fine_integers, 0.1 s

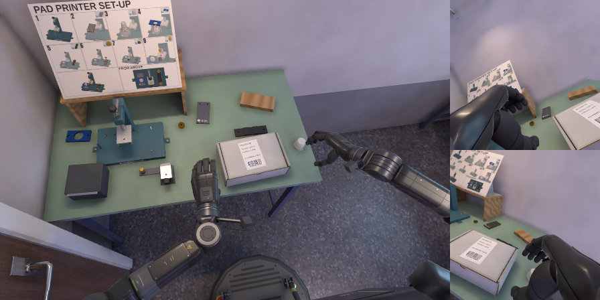R 478 -168 190, 16 42 -89, 97 10 22, 60, tips 15 9 124, 21 84 125, 4 84 125, -12 85 121, -27 87 109. L 453 178 189, 66 -18 -73, -75 -6 -66, 59, tips 15 -10 125, 21 -84 125, 4 -84 125, -12 -85 122, -27 -86 109. Base. Camera 125 240 1004, 44 -12 -89, -17 -98 5
47832,-16849,19030,-18949,-22095,-6570,5962,1472,936,12411,2114,8397,12527,414,8399,12521,-1224,8477,12143,-2736,8656,10941,45321,17815,18944,-18454,18644,-8976,5939,1452,-974,12468,2136,-8420,12537,409,-8408,12543,-1240,-8472,12150,-2691,-8641,10905,0,0,0

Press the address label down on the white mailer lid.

47618,-17462,19173,-18907,-22037,-6678,6014,1461,949,12412,2113,8416,12527,416,8415,12522,-1222,8495,12144,-2736,8651,10943,45322,17819,18933,-18467,18633,-8992,5955,1454,-958,12467,2134,-8437,12537,411,-8424,12546,-1237,-8476,12146,-2695,-8654,10902,-11,-2,-2
